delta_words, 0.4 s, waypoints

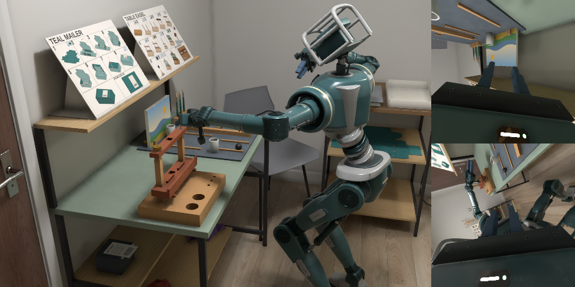R 379 557 2117, -54 50 -67, 30 87 40, 24. L -151 653 1745, -47 41 78, -88 -22 -42, 36. Base. Camera 835, -1 39 92, 100 3 0

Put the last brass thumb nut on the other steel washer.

R right 0 L left 122 down 86 away 57 tipaway 6 ccw 20 tipright 12
